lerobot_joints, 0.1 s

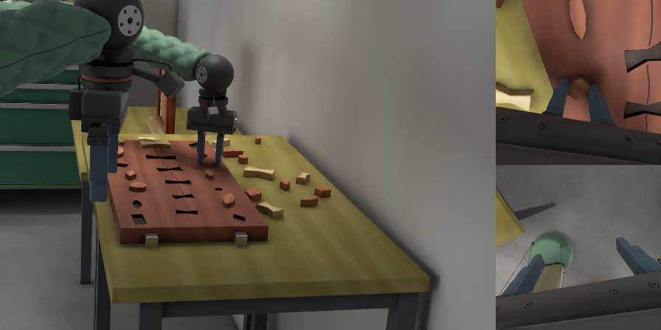R joints 96 88 -77 132 -77 104 -135, 492 -466 234, 0 0 -100, 0 -100 0, 110. L joints 82 70 -90 119 84 -85 -54, 645 390 15, 0 0 -100, -97 23 0, 30. Torso joints 627. Base. Camera 605 -1499 568, 7 96 -28, 100 -5 8
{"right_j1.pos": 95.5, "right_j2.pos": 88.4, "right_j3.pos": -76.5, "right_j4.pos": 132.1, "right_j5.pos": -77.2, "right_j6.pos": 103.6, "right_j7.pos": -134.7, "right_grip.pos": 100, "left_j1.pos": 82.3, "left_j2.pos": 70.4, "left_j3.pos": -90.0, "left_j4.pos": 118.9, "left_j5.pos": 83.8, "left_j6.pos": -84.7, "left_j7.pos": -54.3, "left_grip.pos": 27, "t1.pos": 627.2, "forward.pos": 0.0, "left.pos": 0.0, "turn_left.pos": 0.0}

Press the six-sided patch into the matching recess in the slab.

{"right_j1.pos": 95.5, "right_j2.pos": 88.1, "right_j3.pos": -76.6, "right_j4.pos": 131.9, "right_j5.pos": -77.2, "right_j6.pos": 103.7, "right_j7.pos": -134.7, "right_grip.pos": 100, "left_j1.pos": 81.2, "left_j2.pos": 70.1, "left_j3.pos": -90.6, "left_j4.pos": 118.4, "left_j5.pos": 82.8, "left_j6.pos": -83.6, "left_j7.pos": -54.4, "left_grip.pos": 0, "t1.pos": 626.3, "forward.pos": -0.1, "left.pos": 0.0, "turn_left.pos": 0.0}
